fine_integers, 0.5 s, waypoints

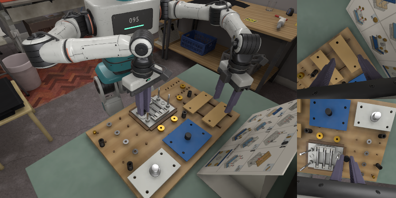R 500 -151 137, 1 0 -100, 21 -98 0, 18. L 601 164 104, 0 0 -100, 97 -26 0, 72. Base. Camera 890 -369 619, -62 38 -69, 51 86 1
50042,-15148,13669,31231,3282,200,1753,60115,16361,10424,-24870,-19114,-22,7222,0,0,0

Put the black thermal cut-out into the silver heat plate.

45234,-12802,9929,31270,3243,61,1266,60117,16362,10385,-24871,-19112,-32,7222,-37,6,-5
